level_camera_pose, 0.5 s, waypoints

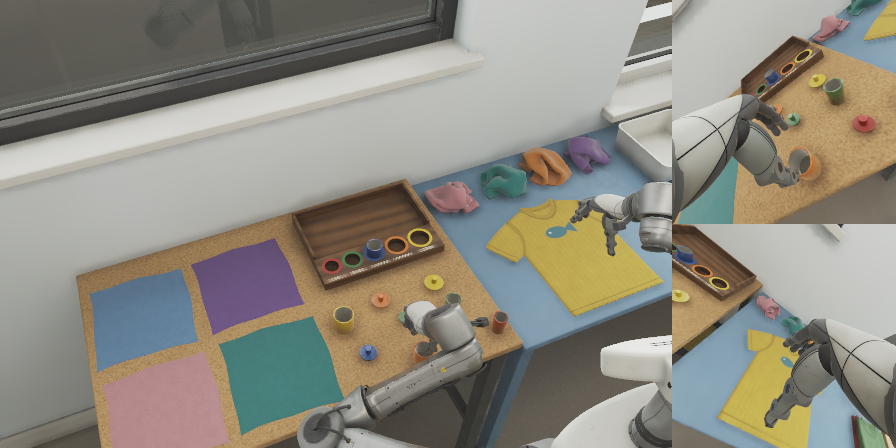R 610 1131 1015, 0 100 0, -38 0 93, 104, tips 9 -10 133, 25 112 135, 7 113 135, -11 113 131. L 187 1249 805, 0 100 0, 37 0 -93, 65, tips 12 -11 134, 26 -93 136, 7 -93 135, -11 -43 71. Base. Camera 1338, -1 73 68, 100 2 0
R653783504500600500462500593104t500500500i500500500m500500500r500500500 L547812451500600500537500407065t500500500i500500500m500500500r500500500 B500500500

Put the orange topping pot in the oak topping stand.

L548824448500600499537499407064t500501500i500503500m500501500
